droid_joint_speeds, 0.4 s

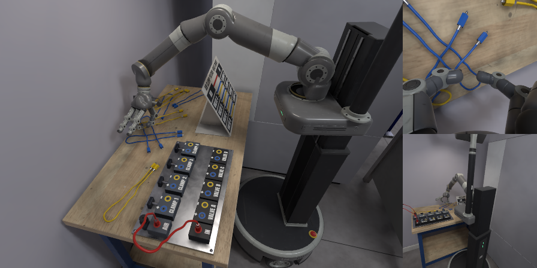R joints 11 63 4 64 5 64 -102, 771 -12 84, 7 35 -93, 45 83 34, 22, tips 0 -24 158, 30 125 157, 0 21 160, -30 125 157. Torso joints 868. Base. Camera 430 793 747, 6 -76 -65, -100 -6 -2

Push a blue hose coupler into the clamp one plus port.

[0.12, 0.06, -0.11, -0.13, -0.16, -0.34, -0.19, 0.86, 0.000, 0.000, 0.000, 0.000, 0.000, 0.000, 0.000, 0.000, 0.000, 0.000, 0.000, 0.000, 0.000, 0.000, 0.000, 0.000]
